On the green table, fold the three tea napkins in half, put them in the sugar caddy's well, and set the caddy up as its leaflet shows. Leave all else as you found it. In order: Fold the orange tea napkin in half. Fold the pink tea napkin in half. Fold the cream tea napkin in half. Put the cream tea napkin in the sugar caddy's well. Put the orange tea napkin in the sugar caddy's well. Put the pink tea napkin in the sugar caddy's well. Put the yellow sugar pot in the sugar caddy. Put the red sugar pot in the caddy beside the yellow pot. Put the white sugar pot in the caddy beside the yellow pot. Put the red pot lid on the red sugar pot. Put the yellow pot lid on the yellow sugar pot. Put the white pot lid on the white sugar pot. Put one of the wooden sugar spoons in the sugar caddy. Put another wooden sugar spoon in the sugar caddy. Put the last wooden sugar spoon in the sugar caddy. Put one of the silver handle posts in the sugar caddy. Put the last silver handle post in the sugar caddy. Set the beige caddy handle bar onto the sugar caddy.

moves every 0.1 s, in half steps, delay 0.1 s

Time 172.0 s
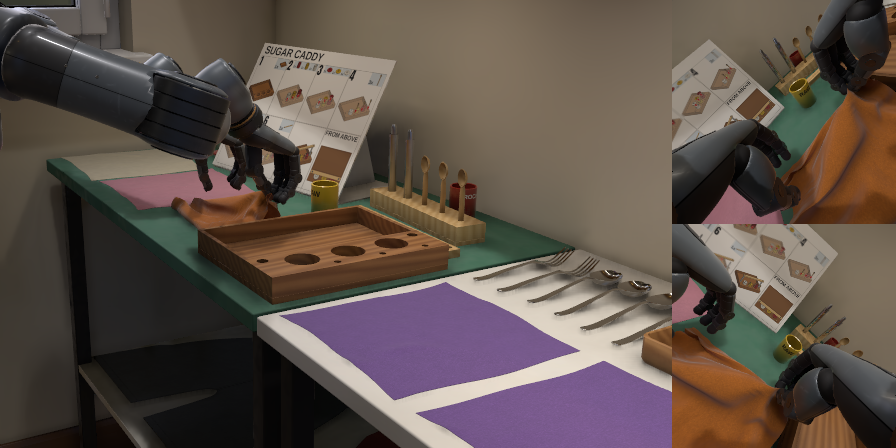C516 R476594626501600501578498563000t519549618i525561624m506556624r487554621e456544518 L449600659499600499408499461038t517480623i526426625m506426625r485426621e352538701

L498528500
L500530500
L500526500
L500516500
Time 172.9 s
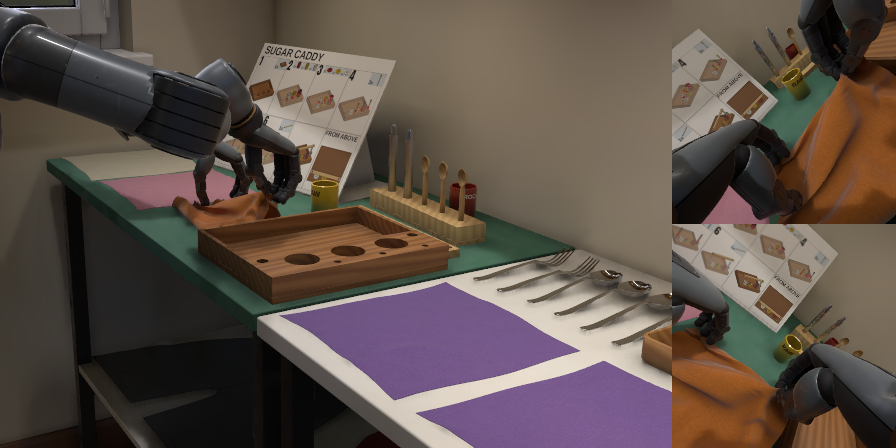C516 R476595626501600501578498563000t519549618i525561624m506556624r487554621e456544518 L449608658499600499408499461047t517485623i526422625m506421625r485421621e352542700

hold
L500502500
L500506500
L498508500
L498506500
L500506500
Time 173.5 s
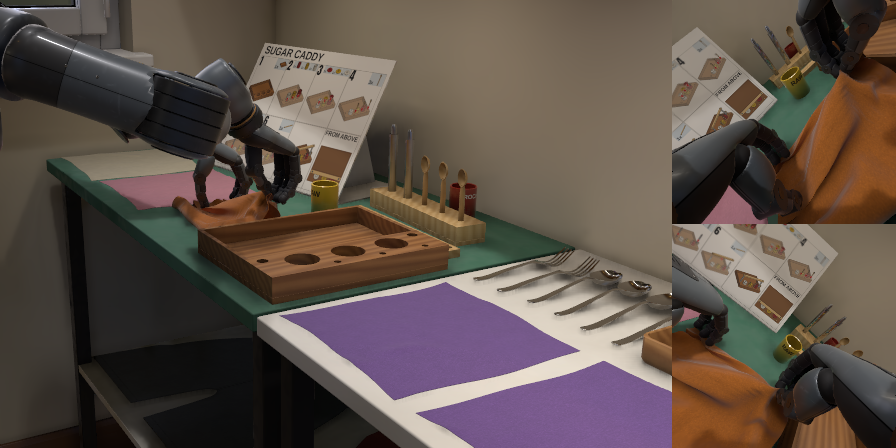C516 R476595626501600501578498563000t519549618i525561624m506556624r487554621e456544518 L449609658499600499408499461047t517485623i526422625m506421625r485421621e352543700

L500508500
hold
Li500499500
hold
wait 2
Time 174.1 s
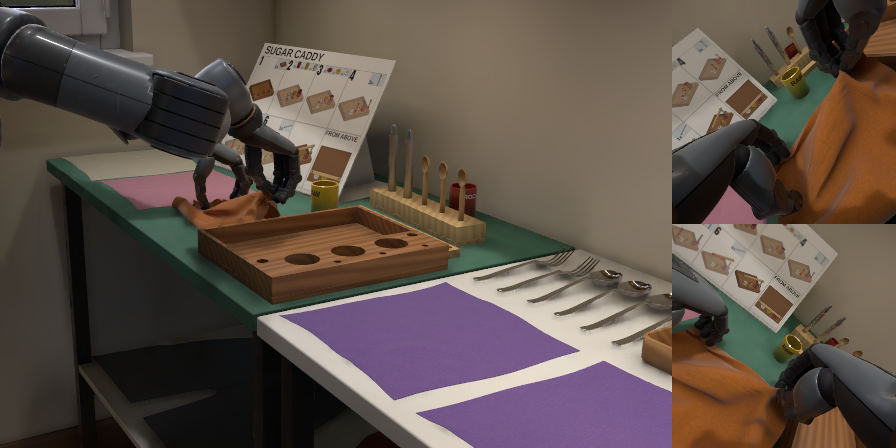C516 R476594626501600501578498563000t519549618i525561624m506556624r487554621e456544518 L449609658500600500408500461047t517485623i526422624m506422624r485421621e352543700

hold
Li500498500
Lt500495500i500504500m500504500r500504500
Lr500505500
Lm500505500
Lt500495500i500505500m500505500r500505500
Lm500505500r500505500
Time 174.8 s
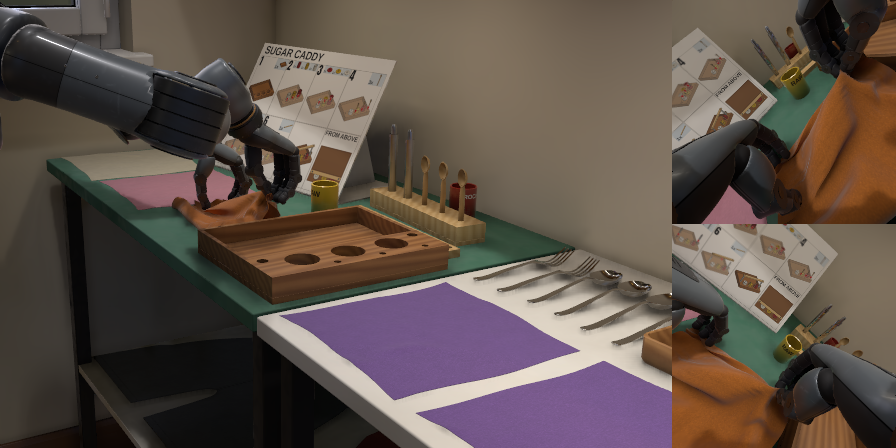C516 R476594626501600501578498563000t519549618i525561624m506556624r487554621e456544518 L449609658500600500408500461043t517483624i526424625m506425624r485426621e352543700

Lt500495500m500505500r500505500
Lt500495500i499505500m500505500r500505500
Li499506500m500505500r500505500
Lt501494500i500503500m500505500r500505500
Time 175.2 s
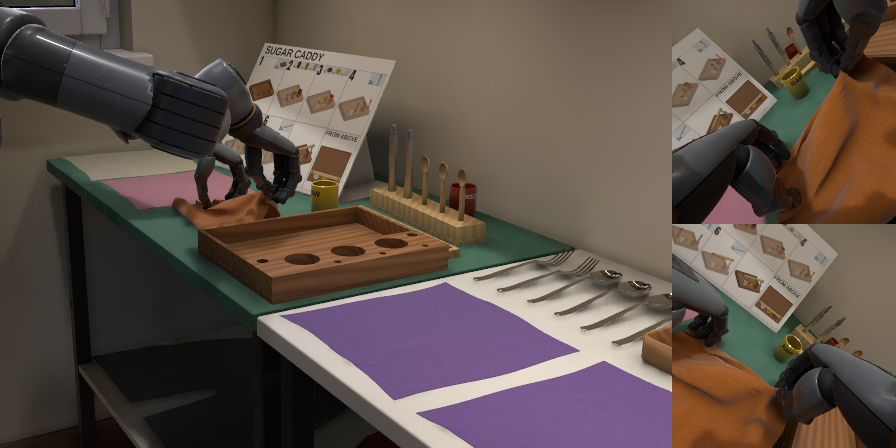C516 R476594626501600501578498563000t519549618i525561624m506556624r487554621e456544518 L449609658500600499408500461038t516481624i526425625m506430625r485432621e352543700

Lt501494500i500501500m500505500r500505500
Lm500505500r500505500
Lt500493500m500505500r500505500
Lt500493500m500505500r500505500
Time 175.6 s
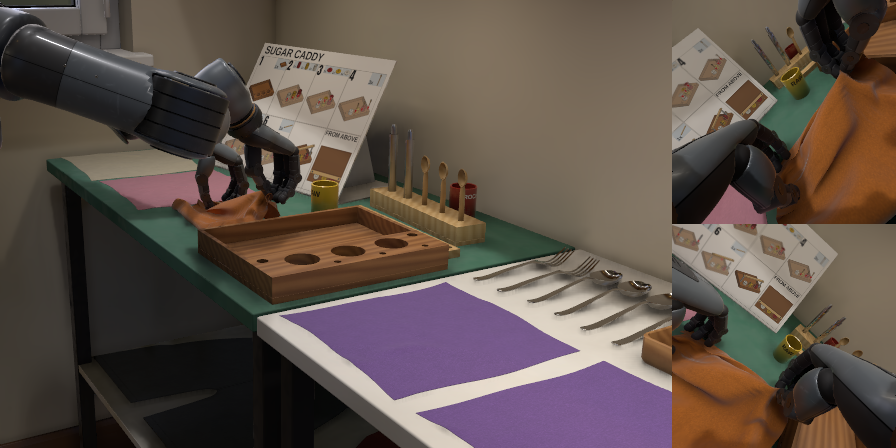C516 R476594626502600501578498563000t519549618i525561624m506556624r487554621e456544518 L449609658500600499408500461031t517477624i526425625m506436625r486439621e352543700

Lt500492499m500506499r500505500
Lt501491499m500506499r500505500
L500508502502500500500t501490499m500505500r500505500
Lm500505500r500505500
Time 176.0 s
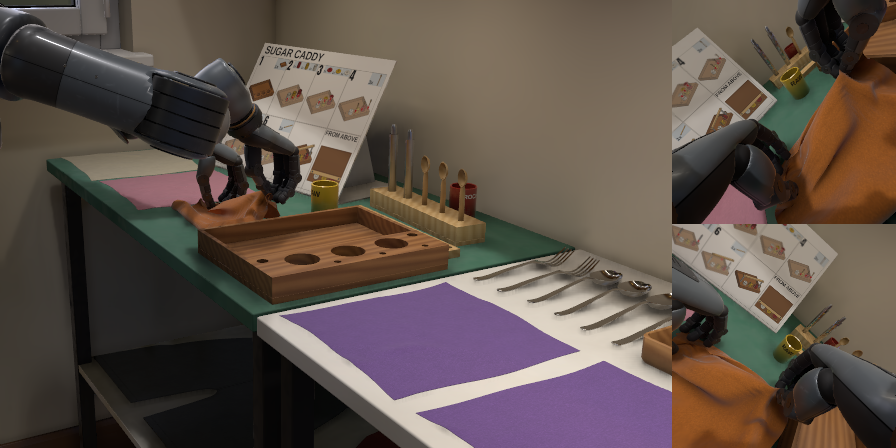C516 R476594626501600501578498563000t519549618i525561624m506556624r487554621e456544518 L449609658500600499408500461022t516473624i526426625m506442624r487445621e352543700

L500508502t500492500m500505500r500505500
Lt500493500m500501500r500505500
Lt500493499
L498508502t500491499
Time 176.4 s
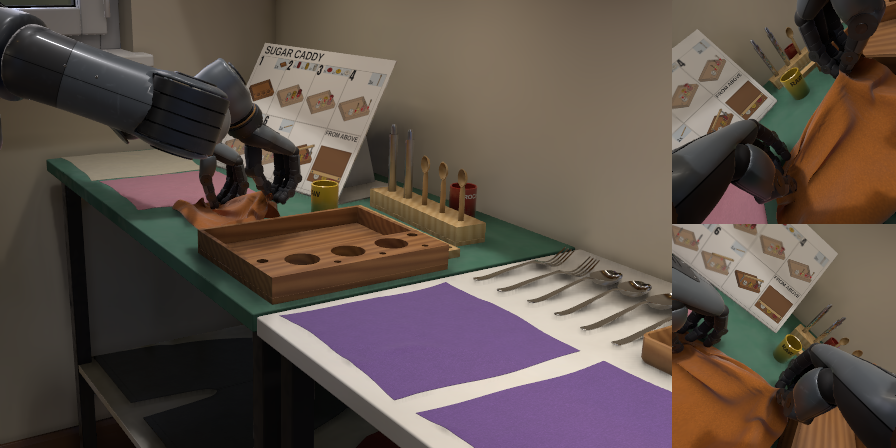C516 R476594626501600501578498563000t519549618i525561624m506556624r487554621e456544518 L449609658500600500408500461016t516467625i526427625m506444625r487451621e352543700

Lt500491499r500501500
L500506502
Lt501491499
Lt501491499i500502500r500498500
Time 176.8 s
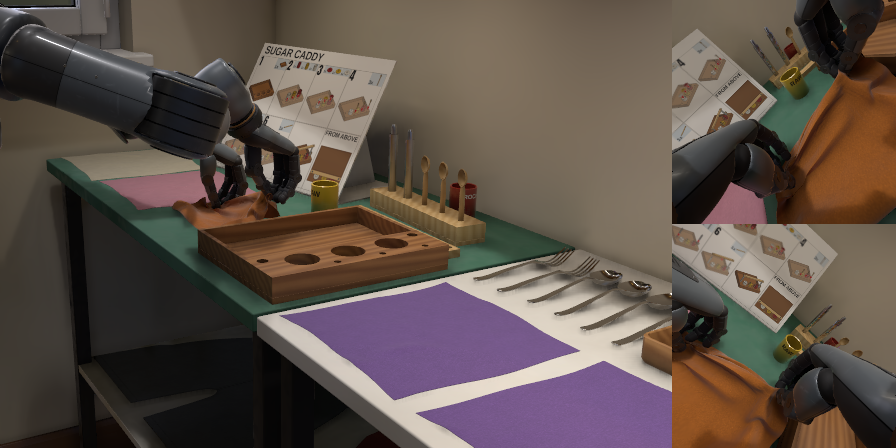C516 R476594626501600501578498563000t519549618i525561624m506556624r487554621e456544518 L449609658500600500408500461010t516462625i526427625m506443625r487452621e352543700

Lt502484494i499509498m500505498r499490500
Lt504470486i499518496m500510496r499492500
Lt506461476i498523492m500515493
Lt505465479
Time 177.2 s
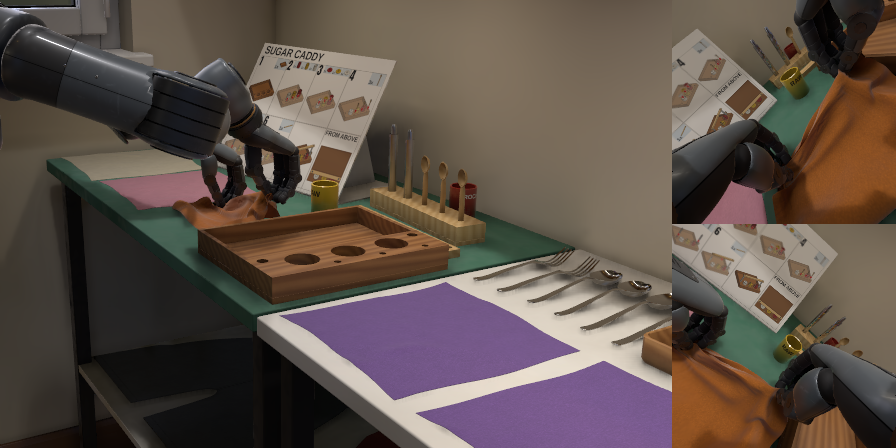C516 R476594626501600501578498563000t519549618i525561624m506556624r487554621e456544518 L449609658500600500408500461000t518453623i525436624m506443625r487444621e352543700

L501508504i499516494
hold
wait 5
L501502504
R502498502 L501496504
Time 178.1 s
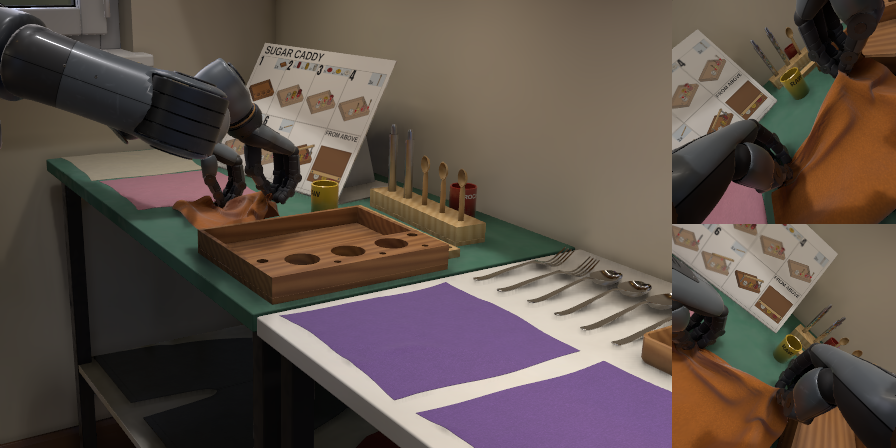C516 R476594626502600501578498563000t519549618i525561624m506556624r487554621e456544518 L449609658500600500408500461000t518452622i525437623m506443625r487444621e352543700

R502496502 L503486507500502500500
R500494500500498500500 L505476507
R500492498 L505468505498502500500
R500490500500498500500 L505466505498502502500
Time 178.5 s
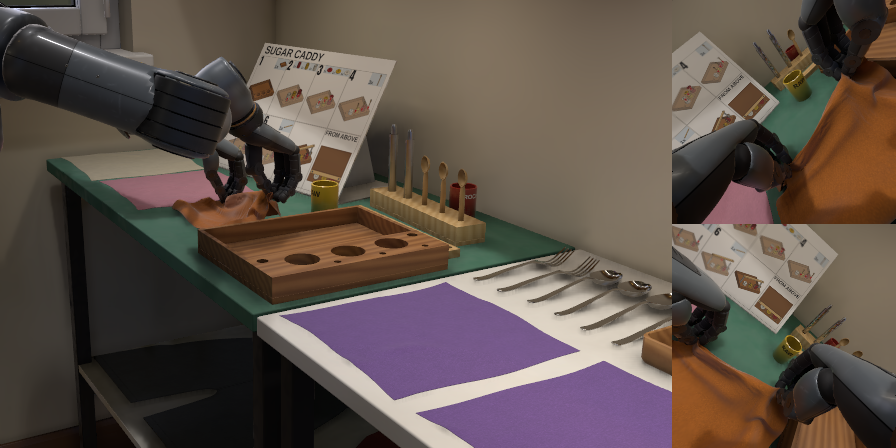C516 R476594626501600501577498564000t519549618i525561624m506556624r487554621e456543518 L450606659500600500408500462000t518451622i525436623m506444625r487444621e352541700

R500492500500498500500 L507464505500502502500m500509495
R502492500500498500500 L507466507
R502492500500498500500 L505466507500502500500
R500488500500498500500 L505466505
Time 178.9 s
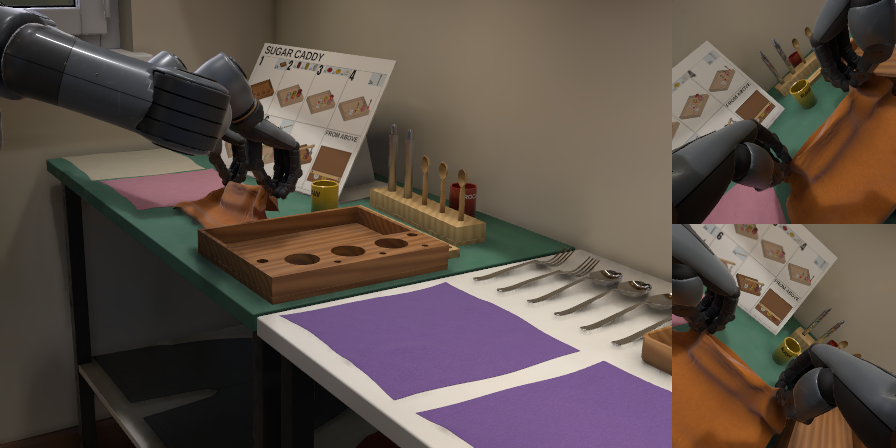C516 R476592626501600501576498565000t519549618i525561624m506556624r487554621e456542518 L451599661499600499407499463000t517448621i525436623m506449623r487444621e352537701

R500484500 L504466503500502500500
R502478500 L504464503e499476504
R502472500 L504464503e504472503
R502466500 L502466502e504480501
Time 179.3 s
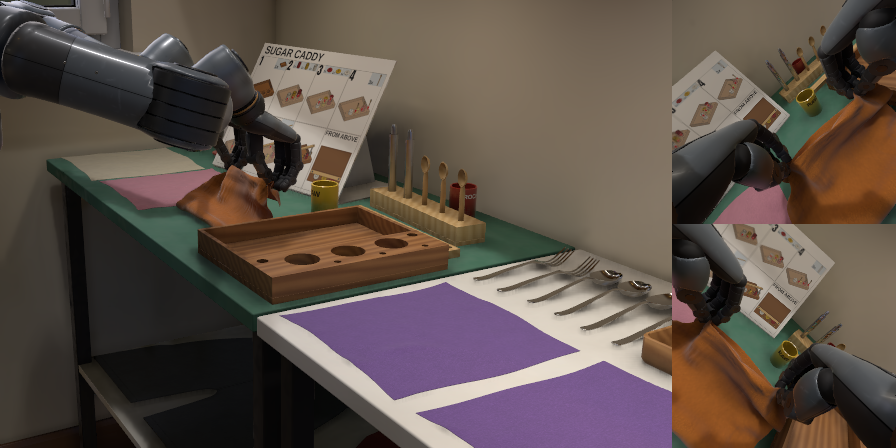C516 R476588626501600501576498565000t519549618i525561624m506556624r487554621e457541518 L452591662499600499407499464000t517448621i525436623m506449623r487444621e352533702

R502464502 L502466500
R502466502 L502466500
R502468500 L504466503
R502464500 L504464503
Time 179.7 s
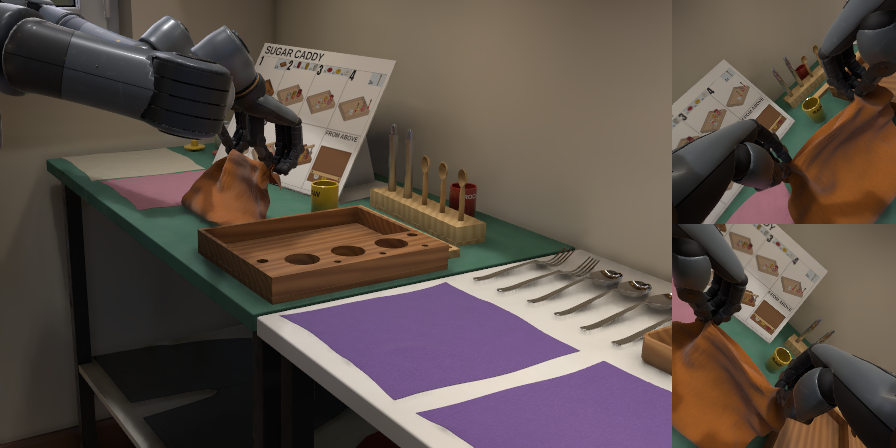C516 R476581627501600501576498565000t519549618i525561624m506556624r487554621e457537518 L452584662499600499407499464000t517448621i525436623m506449623r487444621e352529702

R502466500 L502464502
R502466500 L502464500
R502464500 L502466500
R502466502 L502466500
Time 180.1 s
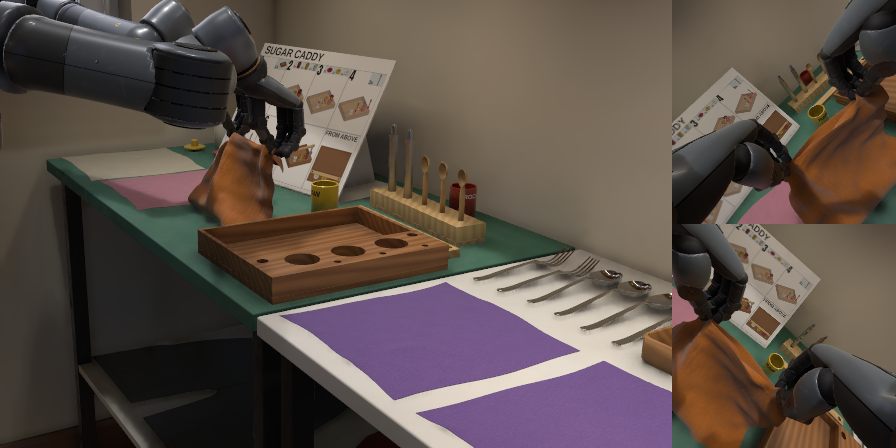C516 R477573627501600501576498565000t519549618i525561624m506556624r487554621e458534518 L453576662499600499407499464000t517448621i525436623m506449623r487444621e352526702

R502466502 L504466503
R502466500 L504466503
R502466500e503478505 L502464502
R502464502 L502464500
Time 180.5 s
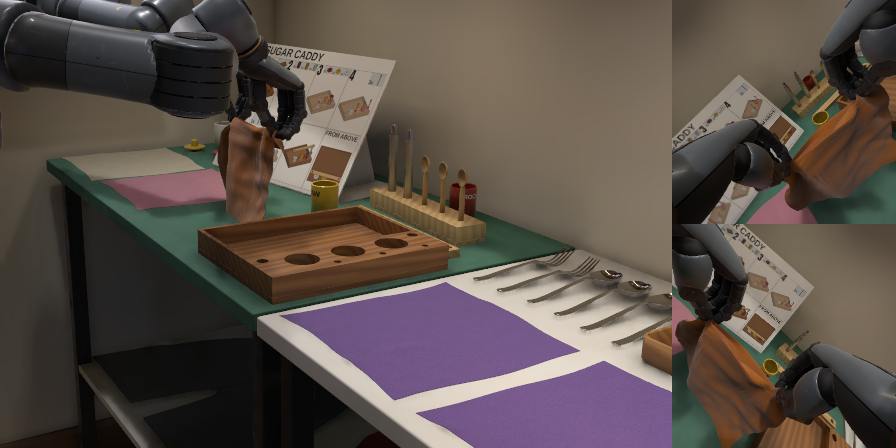C516 R477566627501600501576498565000t519549618i525561624m506556624r487554621e459531519 L454569663499600499407499464000t517448621i525436623m506449623r487444621e352523702

R502466500 L502466502e500478500
R502470500 L502470502
R502478500 L502478500
R502486500 L502486498
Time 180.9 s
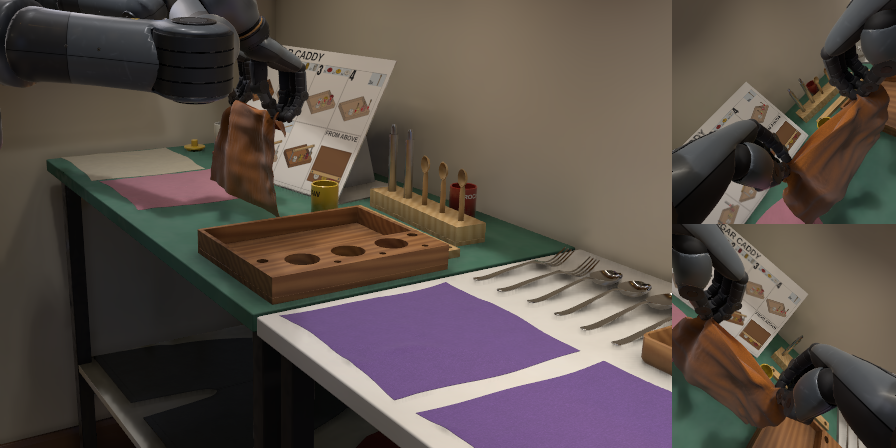C516 R478559627501600501576498565000t519549618i525561624m506556624r487554621e459527520 L454562663499600499407499464000t517448621i525436623m506449623r487444621e353519702

hold
L500498500
hold
hold
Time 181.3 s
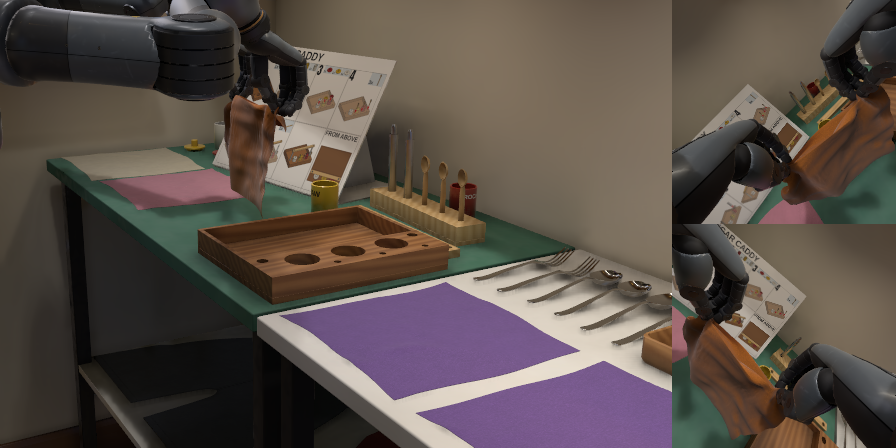C516 R478557627501600501576498566000t519549618i525561624m506556624r487554621e459527520 L455560663499600499407499464000t517448621i525436623m506449623r487444621e353518702

hold
hold
hold
hold
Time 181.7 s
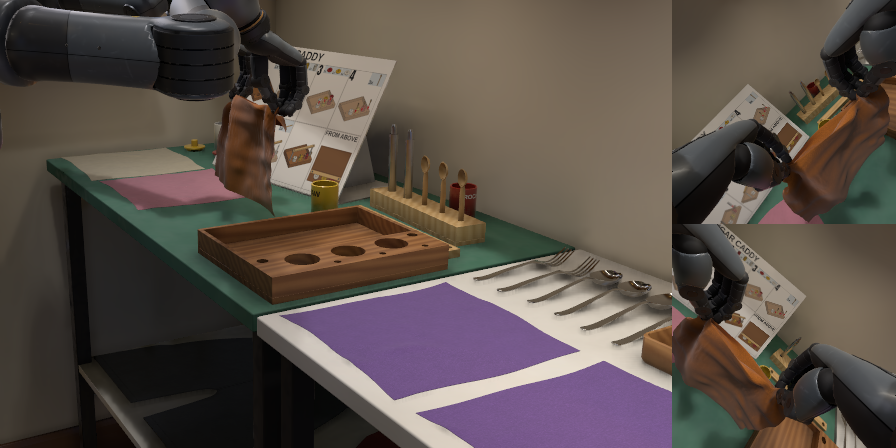C516 R478557627501600501576498565000t519549618i525561624m506556624r487554621e459527520 L455560663499600499407499464000t517448621i525436623m506449623r487444621e353518702

hold
hold
hold
hold
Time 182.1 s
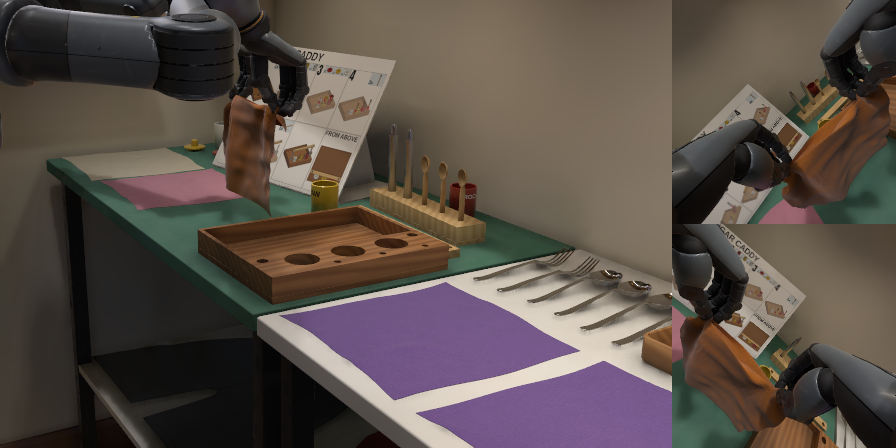C516 R478557627501600501576498565000t519549618i525561624m506556624r487554621e459527520 L454560663499600499407499464000t517448621i525436623m506449623r487444621e353518702

hold
hold
hold
hold
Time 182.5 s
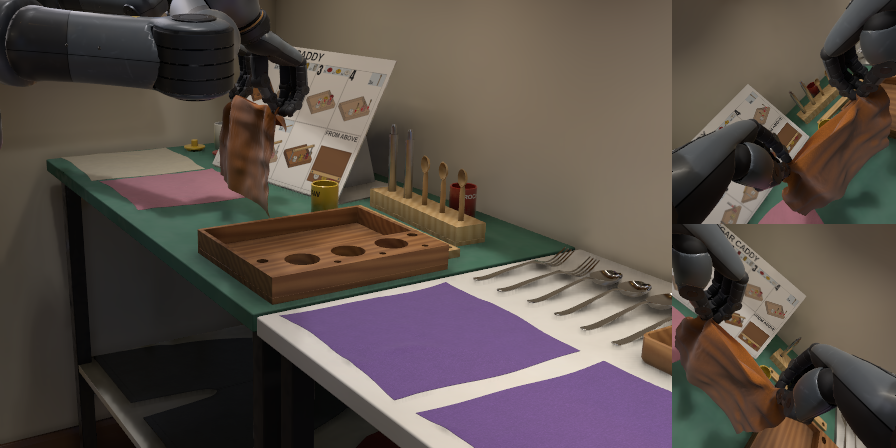C516 R478557627501600501576498565000t519549618i525561624m506556624r487554621e459527520 L454560663499600499407499464000t517448621i525436623m506449623r487444621e353518702

hold
hold
hold
hold
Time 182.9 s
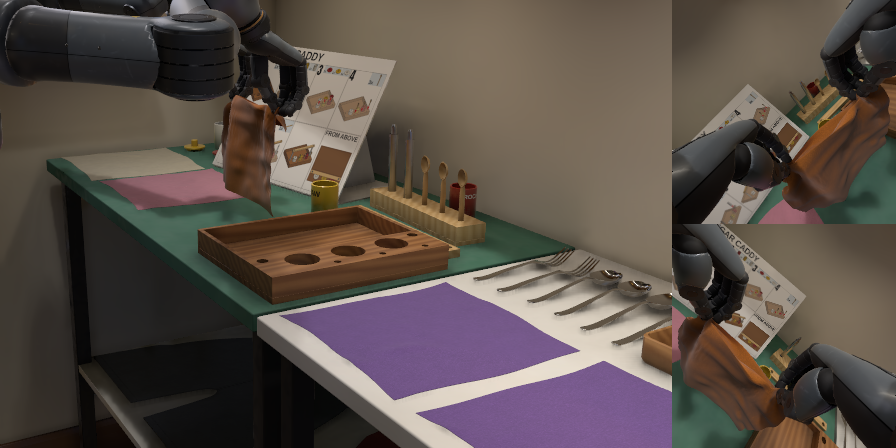C516 R478557627501600501576498565000t519549618i525561624m506556624r487554621e459527520 L454560663499600499407499464000t517448621i525436623m506449623r487444621e353518702

hold
hold
hold
R502504500 L502504502
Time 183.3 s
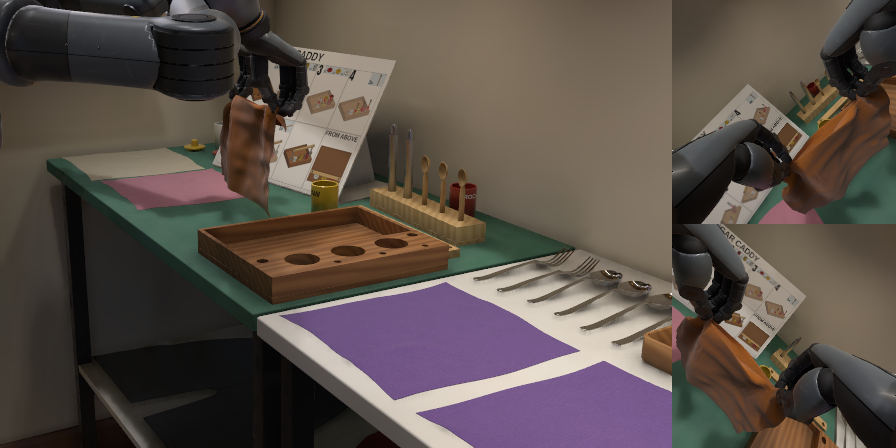C516 R478557627501600501576498565000t519549618i525561624m506556624r487554621e459527520 L454560663499600499407499464000t517448621i525436623m506449623r487444621e353518702

R504508503 L504508503
R508516503 L505516505
R509522504498500500500 L507520505
R504526501 L503522505
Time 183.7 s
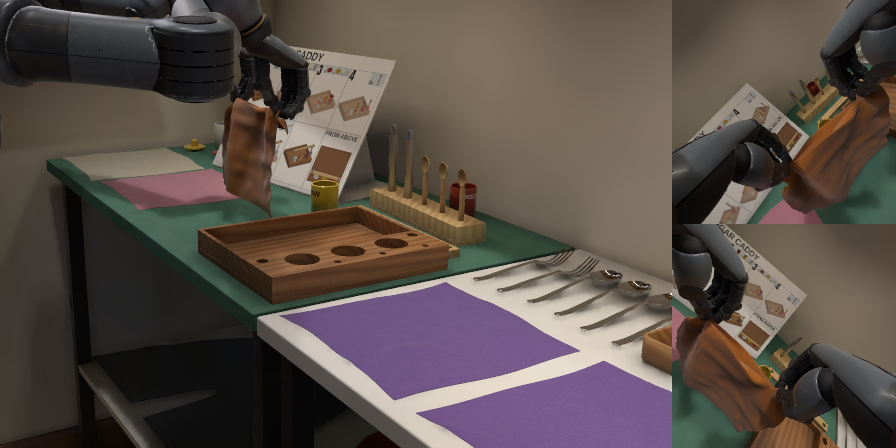C516 R479559628501600501576498565000t519549618i525561624m506556624r487554621e459527520 L455562664499600499407499464000t517448621i525436623m506449623r487444621e353519702

R498524498 L498522502500500502500
R489522492498500502500 L489520494
R482518489497500504500 L482516489499500504500
R476516485497500504500 L476516487499500506500
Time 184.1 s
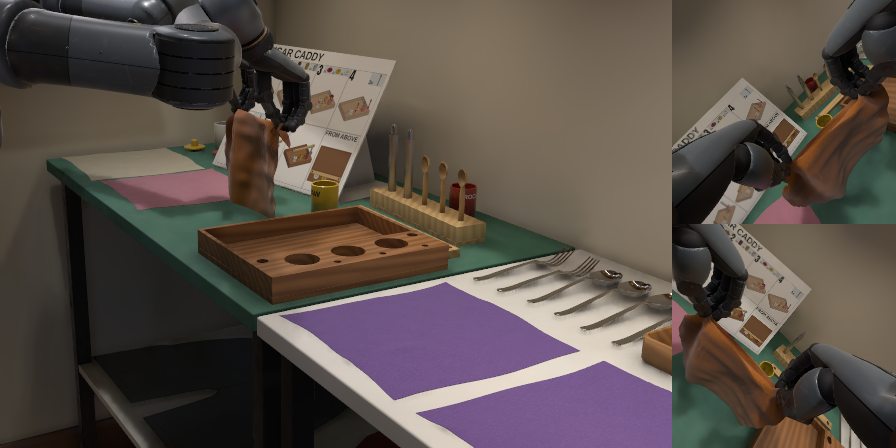C516 R479564627501600500576500565000t519549618i525561624m506556624r487554621e459530520 L455566664498600499407498464000t517448621i525436623m506449623r487444621e353521702

R475514483497500504500 L472516485497500506500
R473514483495500505500 L472516485497500506500
R474514485495500505500t503522487m500492496 L475516483499500506500
R474516485495500505500 L475516483499500506500
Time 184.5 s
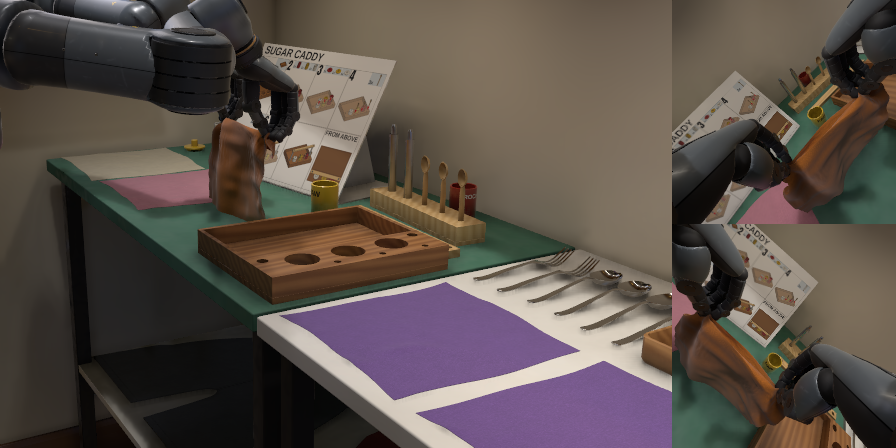C516 R473568624497600497576504565000t519549618i525561624m506555623r487554621e458530518 L449570661494600497407493464000t517448621i525436623m506449623r487444621e351522702

R475516483495500505500 L474516485497500506500
R473514483495500505500 L474516485497500506500
R472514485495500505500 L474514485497500508500e493496503
R474514485495500505500 L472514485497500508500e493496503
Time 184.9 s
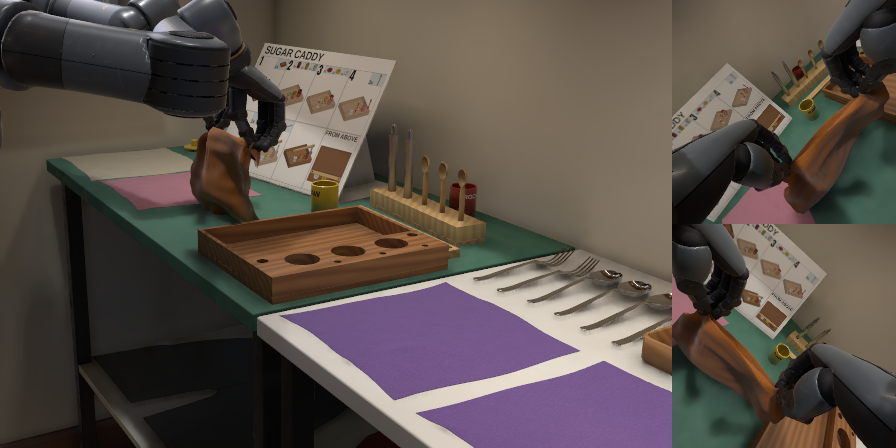C516 R468571621494600494575508565000t519549618i525561624m506555623r487554621e458531516 L444573657490599496407490464000t517448621i525436623m506449623r487444621e350523703

R475514483497500506500 L474514485499500506500e493500503
R475516483497500506500e496498487 L477518484499500506500e497502504
R476518485497500506500 L476518485499500506500
R478520488497500504500 L476520485
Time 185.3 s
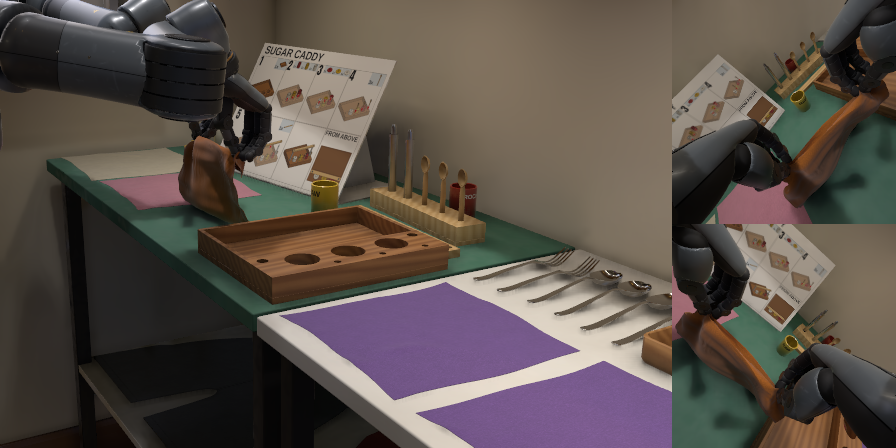C516 R462574617490599491575513565000t519549618i525561625m506555623r487553621e457532514 L438576654486599495408485465000t517448621i525436623m506449623r487444621e348523703

R478524488 L478524488498500502500
R480524488 L482526489498500502500
R480524488 L481526490
R480526488 L482526489
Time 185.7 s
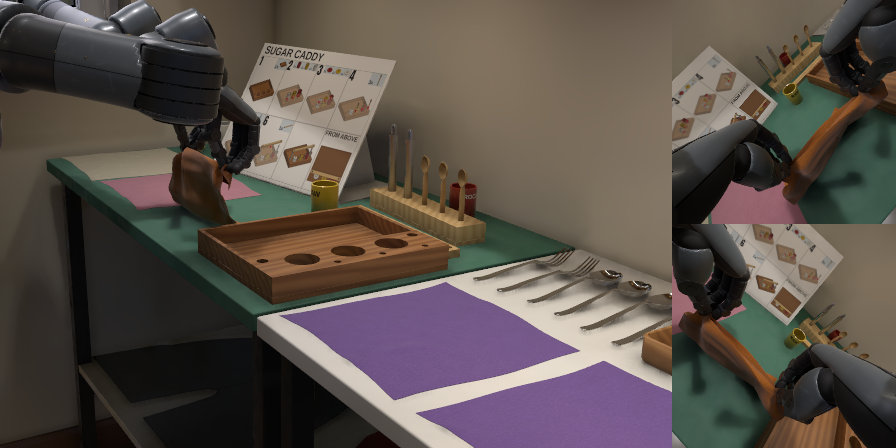C516 R457579614488599490575515565000t519549618i525561625m506555623r487554621e456533512 L433582651483598493408482465000t517448621i525436623m506449623r487444621e347525703

R482526489 L482528489
R482524489 L482526489
R484524489 L483524491
R487518494 L487518494
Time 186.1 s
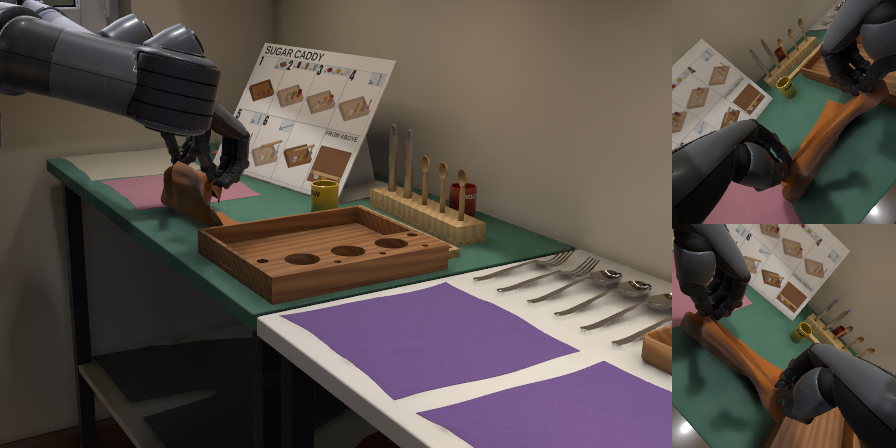C516 R453585612489599490575515565000t519549618i525561625m506554623r487553621e455536510 L429587648483598493408482465000t517448621i525436623m506449623r487444621e345528704

R492510497 L492510497
R496506497 L496504499
L498502500
hold
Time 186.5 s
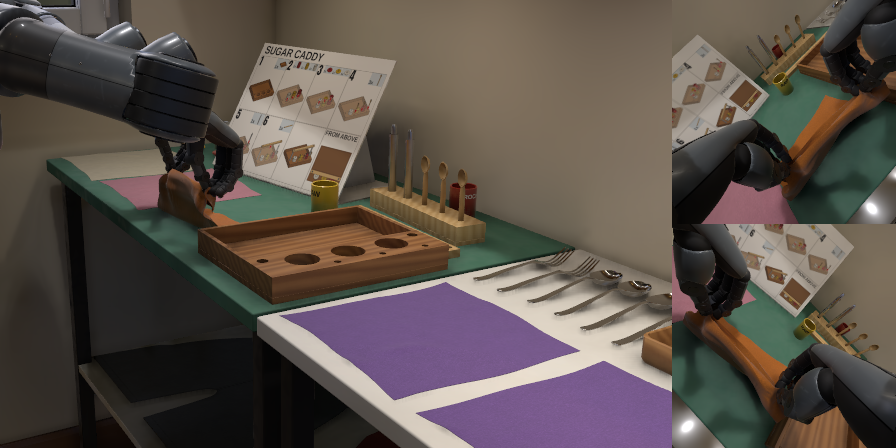C516 R451588610488599489575516565000t519549618i525561625m506554623r487554621e454537509 L427590647483598493408482465000t517448621i525436623m506449623r487444621e344529704

hold
hold
L498502500500500502500
R498502500500498502500 L496506497499498504500
R496504499498496502500 L492510497499498506500
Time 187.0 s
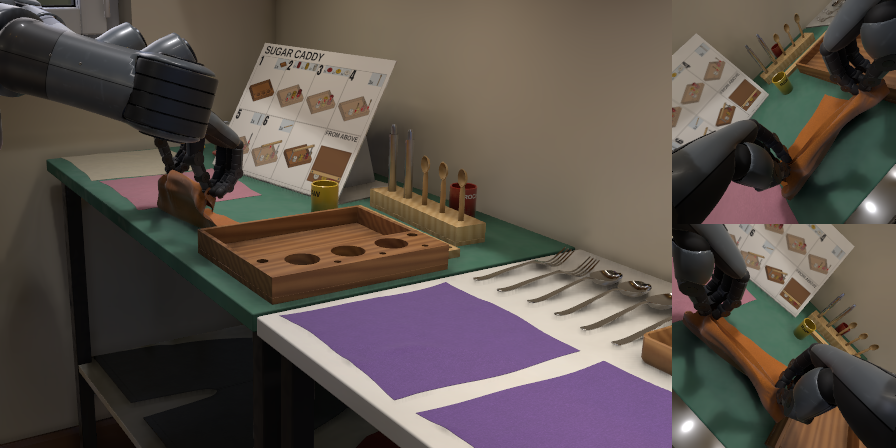C516 R451588610488599489575516565000t519549618i525561625m506554623r487554621e454537509 L427591647482598493408481465000t517448621i525436623m506449623r487444621e344530704

R496506499498496502500 L487514496496496509500
R496508501497496504500 L485518495496496511500
R496510501497496504500 L485518493496496511500
R496508499497496504500 L485518493496496511500
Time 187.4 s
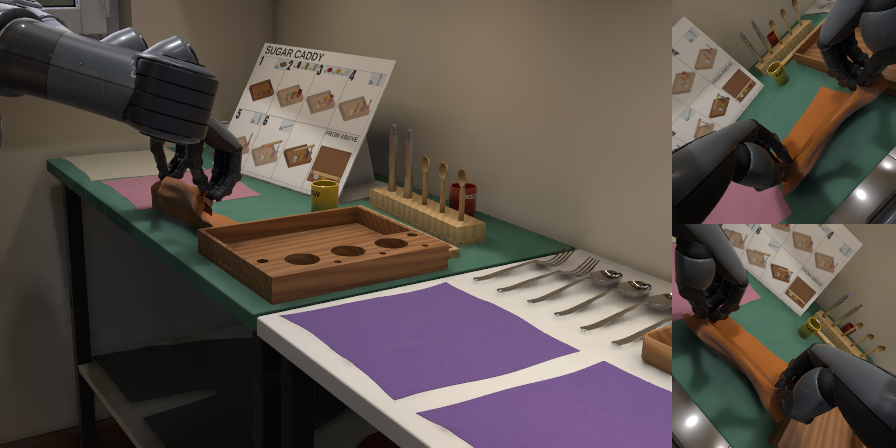C516 R450590611487598487572519567000t519549618i525561625m506554623r487553621e454537509 L424594646475596490411473463000t517448621i525436623m506449623r487444621e345531703

R496508499497496504500 L483518493494496511500t506472482
R498508502497496504500 L485518495496496509500
R500510502500496502500 L488518498497496508500
R505510505502496498500 L494516501499496504500
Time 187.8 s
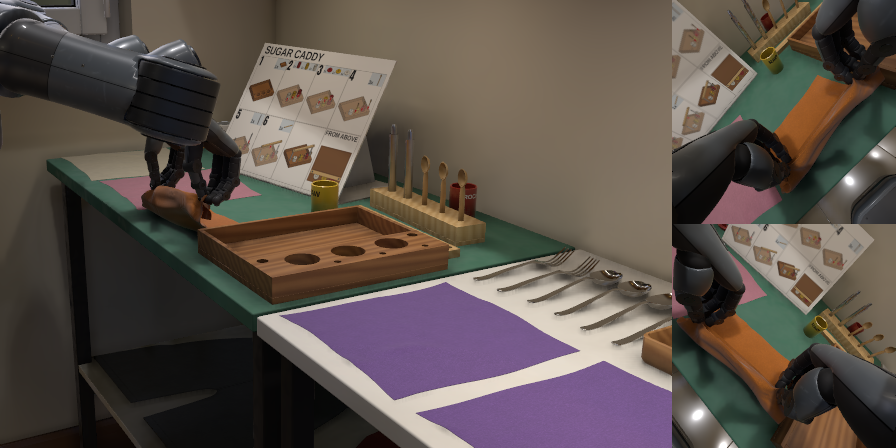C516 R450592611485598485570522569000t519549618i525561625m506555623r487553621e455538510 L420598645469594486414466461000t517448621i525436623m506449623r487444621e346532703

R509510508503496496500 L500512502502496498500
R512510512505494495500 L503510505503496492500
R514512513507494495500 L505508507504498489500
R516512513507496495500 L507508507506498489500e496500501
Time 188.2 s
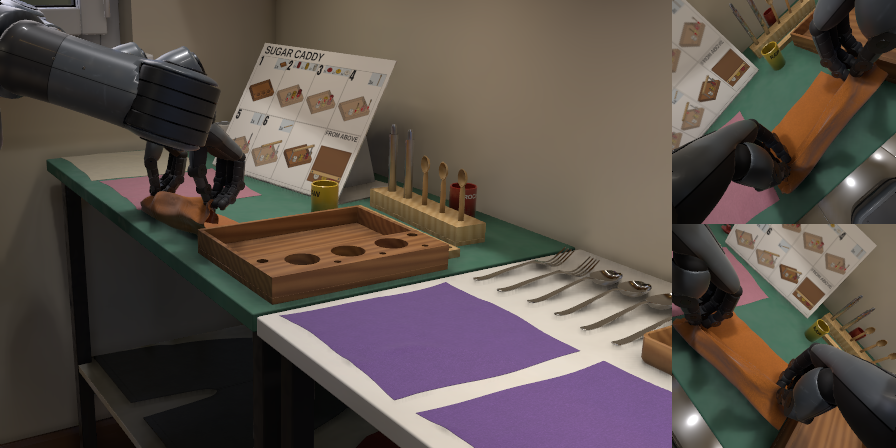C516 R452594613488598487567518572000t519549618i525561625m506554623r487553621e454539510 L420600645471595486415468458000t517448621i525436623m506449623r487444621e346534703

R516512513507496493500 L507508507506496489500
R516514513507496493500 L509508508506496487500
R516514513507498493500e500504502 L509506508506498487500
R516514515507498493500 L509506508506498487500
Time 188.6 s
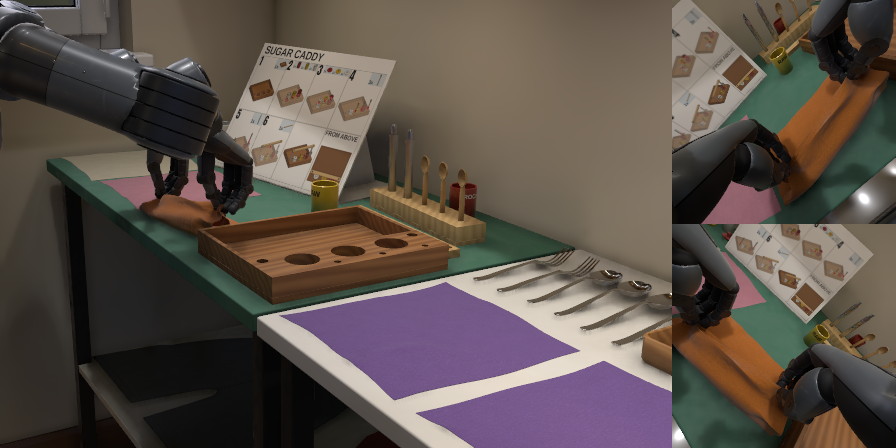C516 R456597616493599492566511574000t519549618i525561624m506554623r487553621e454542510 L423602647480598490413478455000t517448621i525436623m506449623r487444621e344535703

R516512513507498493500 L509506508507496485500
R516514513507498495500 L509506508509496485500
R514514513507498495500 L509506508509496485500
R514514513507498495500 L509506508506498487500
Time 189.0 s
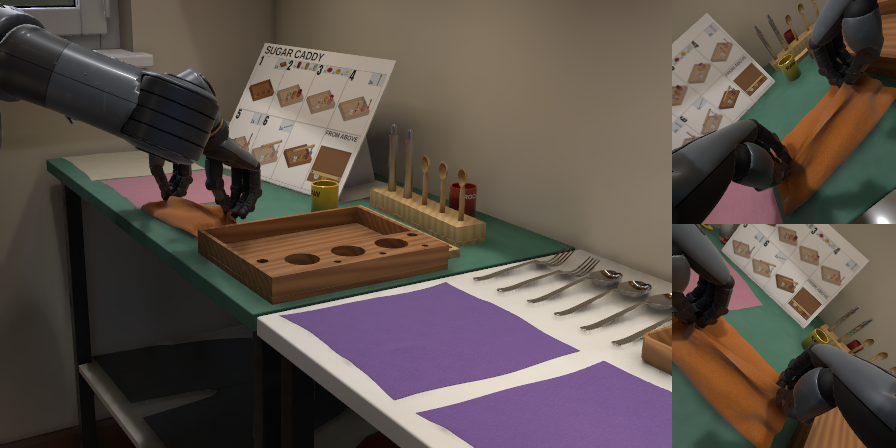C516 R459600619497600497565504576000t519549618i525561624m506554623r487553621e454543511 L425603649491599496413490452000t517448621i525436623m506449623r487444621e343537703

R514512511507498495500 L507506505506498489500
R511510508505498495500 L505504505506498491500
R505506505 L504504503503498494500
R502502502502500498500
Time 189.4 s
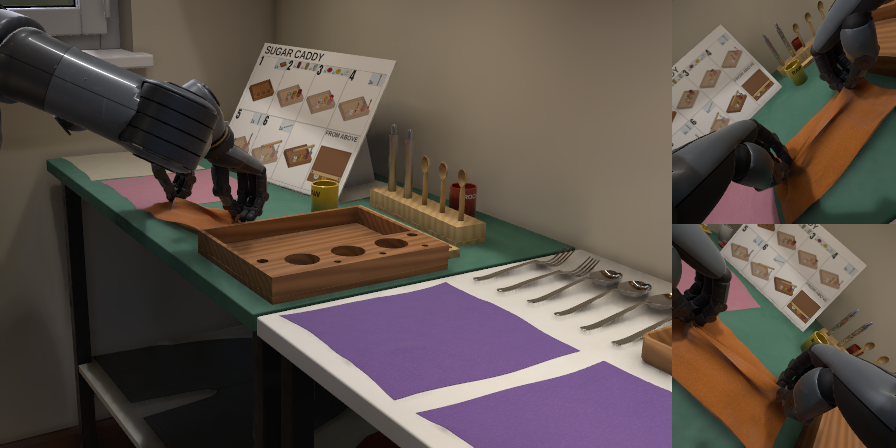C516 R462602621501600501564499577000t519549618i525561624m506554623r487553621e453546511 L427605650499600500413499450000t517448621i525436623m506449623r487444621e342540702

R502500500 L500500500500500498500
hold
hold
hold
R498504500 L498504500
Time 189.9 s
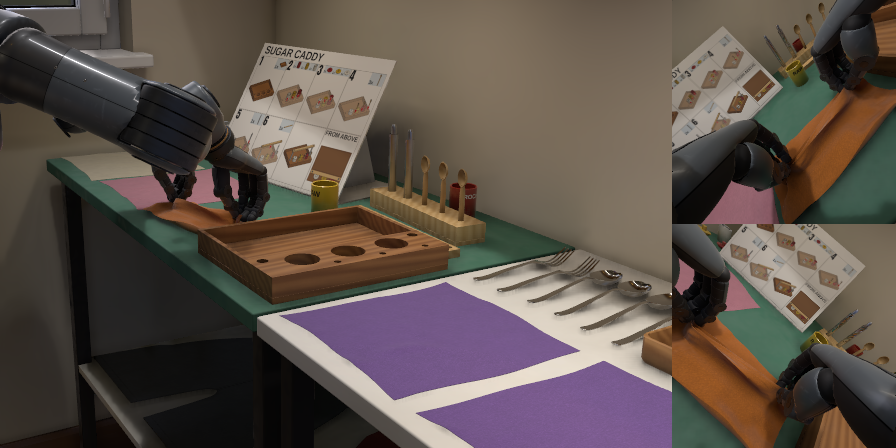C516 R462603621501600501564498577000t519549618i525561624m506554623r487553621e453546511 L427605650500600500413500450000t517448621i525436623m506449623r487444621e342540702

R496506497 L496506497
R493510495 L494510497
R493512495 L493512495498500500500
R495512495 L493512495
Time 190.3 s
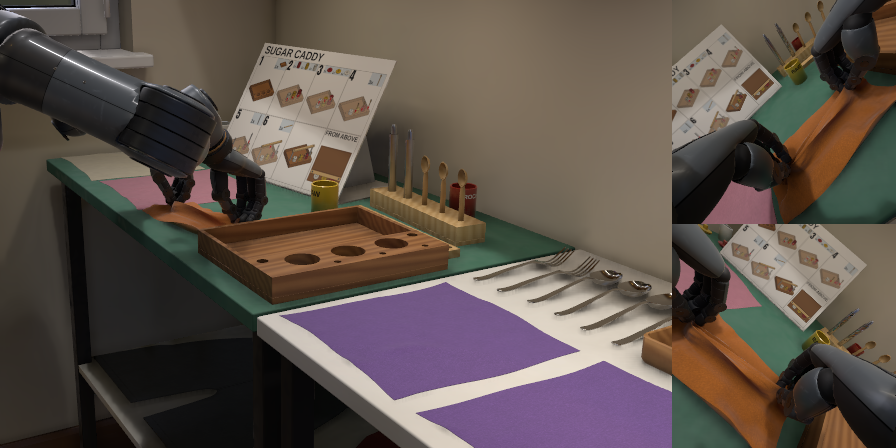C516 R461604621501600501564498577000t519549618i525561624m506554623r487553621e452547510 L426607650500600500413500450000t517448621i525436623m506449623r487444621e342541702

R494510497 L494510497
hold
hold
hold
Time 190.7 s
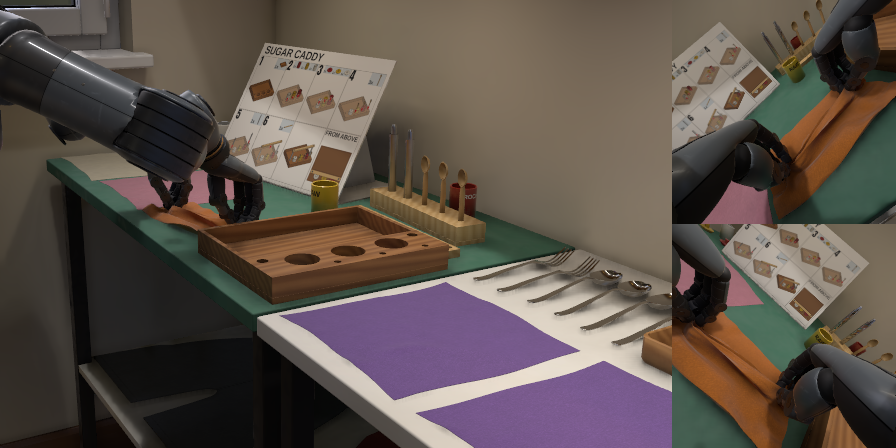C516 R461606620501600501564498577000t519549618i525561624m506554623r487553621e452548510 L425608649500600499413499450000t517448621i525436623m506449623r487444621e341542702

hold
R500502500 L500502500
hold
R500502500
L500502500
R500502500 L500504500
hold
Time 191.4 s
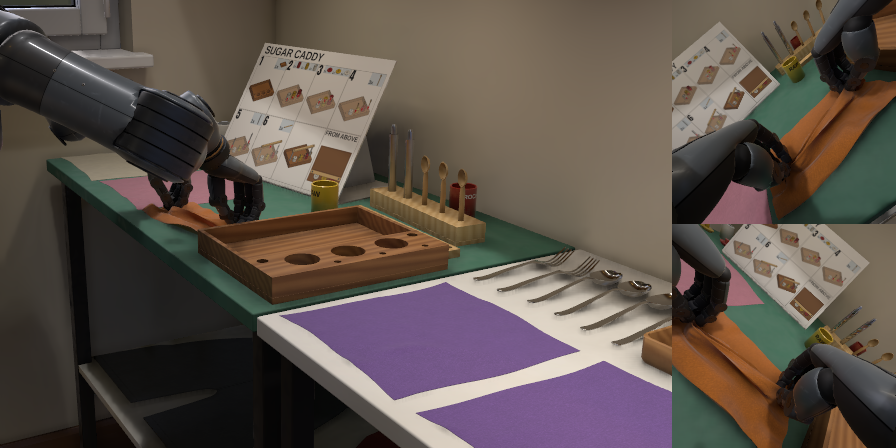C516 R461606620501600501564498577000t519549618i525561624m506554623r487553621e452548510 L425608649500600499413500450000t517448621i525436623m506449623r487444621e341543702

R500502500
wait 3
R500502500t502519490i498478492m500493497 Lt505475485i499516495m500507496
Rt500507497i499485495m500497499r500502500 Lt502491495i499512498m500502499r500499500
Rt498492504i499494499m500502501r500504500 Lt501510502i499508501m500495501r500498500
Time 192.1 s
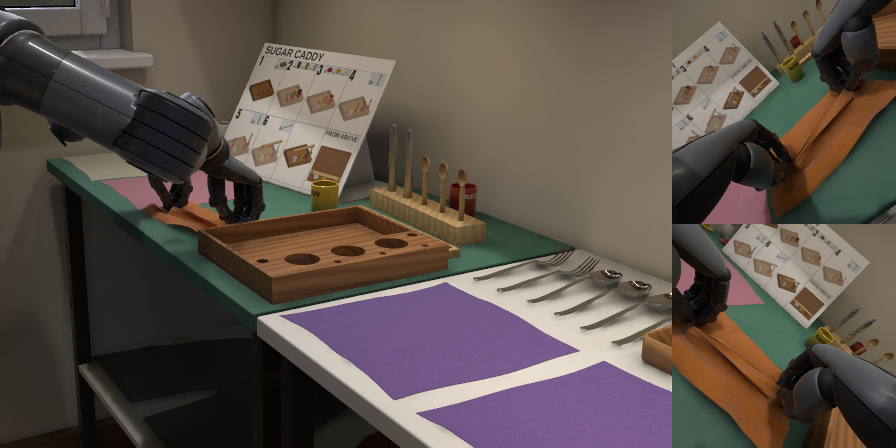C516 R461607620501600501564498577000t519549619i525561625m506554623r487553621e452549510 L425609649500600499413500450000t517448621i525436623m506449623r487444621e341543702

R500502500t498487505i500497500m500504502r500505500 Lt500516503i499506501m500493501
Rt498485505 Lt500517502i499505500m500492501
R500502500t498488503i500499500m500503501 Lt499515502i500504499m500493501
Rt500496500 Lt500505500i500503499m500496501
